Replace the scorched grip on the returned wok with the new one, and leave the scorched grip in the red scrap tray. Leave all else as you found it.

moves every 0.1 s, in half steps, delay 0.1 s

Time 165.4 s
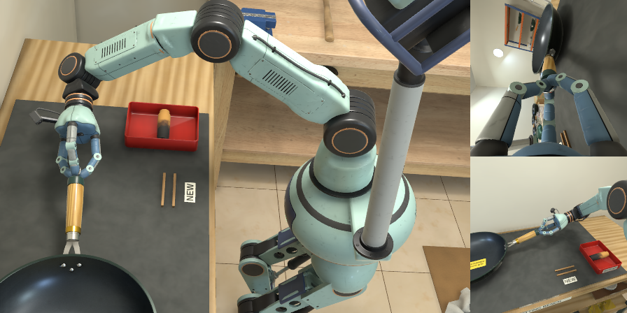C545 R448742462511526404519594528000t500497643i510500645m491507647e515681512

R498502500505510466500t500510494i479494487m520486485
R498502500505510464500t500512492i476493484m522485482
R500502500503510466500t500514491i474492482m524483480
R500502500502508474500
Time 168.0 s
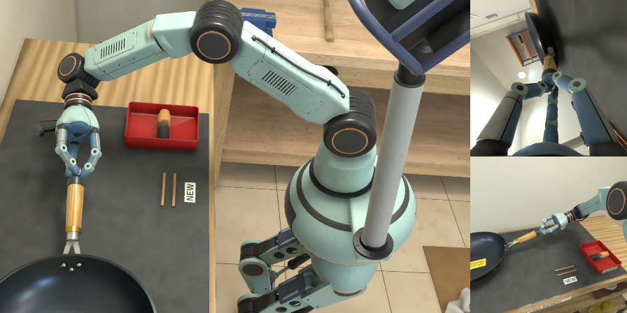C545 R448743462512526404571566527001t500501641i509493643m496512646e515682512

R498500520m518481483
R496500522
R496500522
R498500522
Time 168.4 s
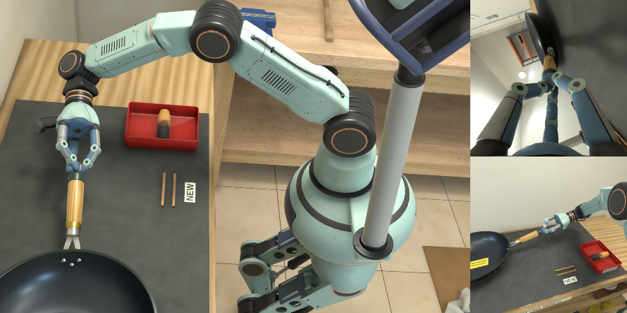C545 R447743466512526404571566527000t500501641i509493643m499509644e515682514

R498498522
R498498520
R499500514
R499500510
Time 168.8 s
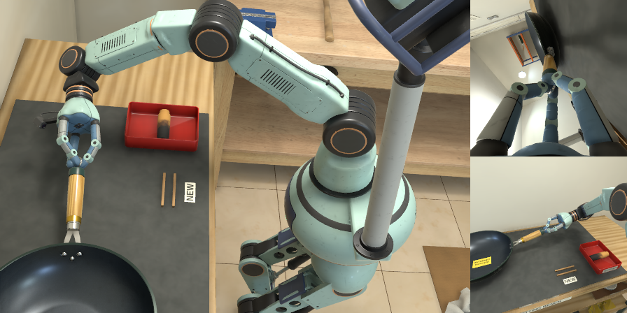C545 R447743469512526404571566526000t500501641i509493643m499509644e514683516

hold
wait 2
R500498506t500506495i481496487m515487486
R499496508t500491501i495504496m500496495
R499496510t500474505i513515503m481507502
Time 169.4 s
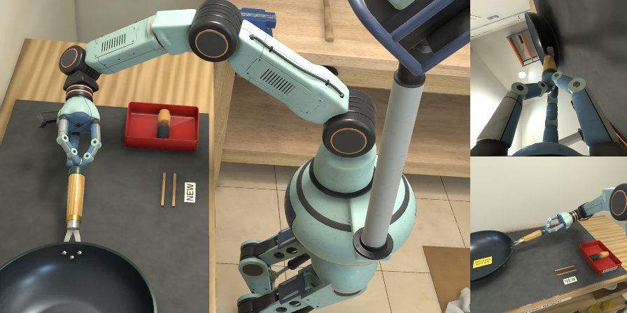C545 R447743470512526404571566526000t500501641i509492643m499509644e514683516

R499498510t500472505i521520504m474511503
R499498508t500471506i519519505m472509505
R500498504i511515503m484504502
R497496508i504509501
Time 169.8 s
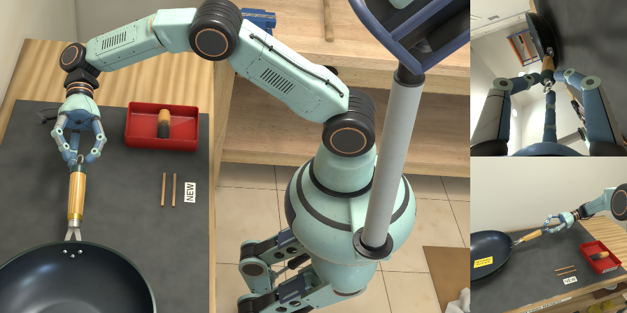C545 R447742472511526404571566526037t500474646i525508646m478517646e514683517

R497494516i500505500
R498488528
R497482538
R494470548
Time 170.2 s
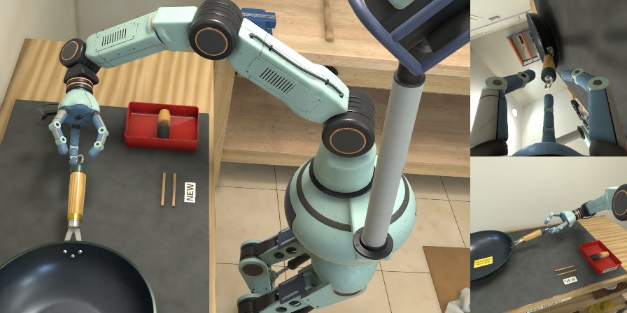C545 R446741475511526404571565526050t500467647i529516647m471517647e515684519

R494460554
R494456550
R495460542
R498470530
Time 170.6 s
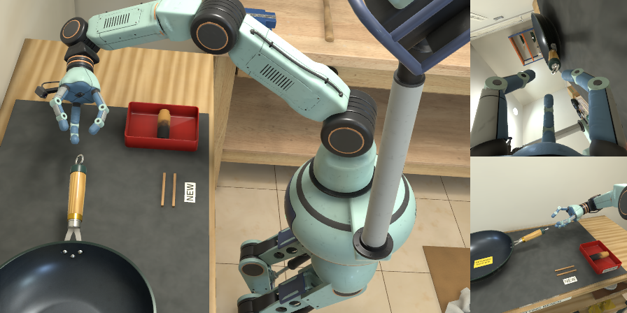C545 R445733486511526404571566526050t500467647i528516647m471517647e516684523

R498480520
R499490510
hold
hold
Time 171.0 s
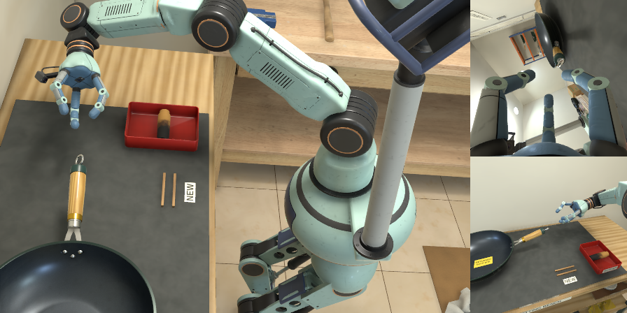C545 R445728491511526404571566527050t500467647i528516647m471517647e516684525

hold
hold
hold
hold
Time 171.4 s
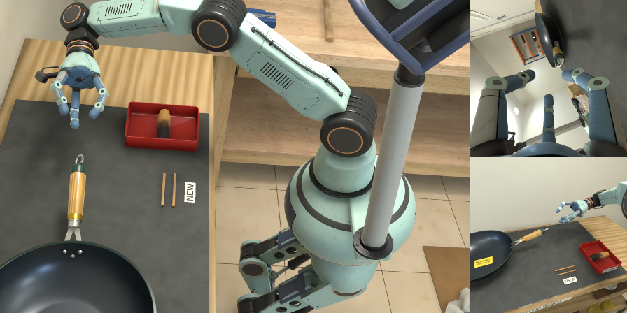C545 R445728490512526404571566526050t500467647i528516647m471517647e516684525

hold
hold
hold
hold
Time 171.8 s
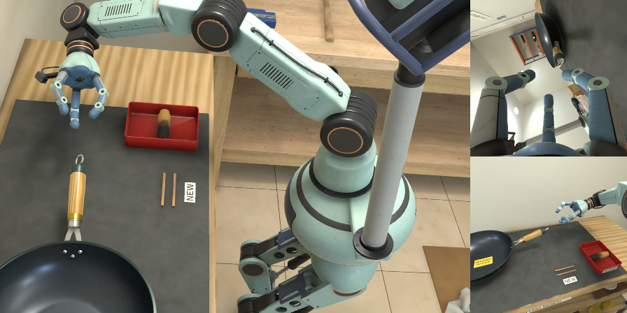C545 R445728490512526404571566526050t500467647i528516647m471517647e516684525

done
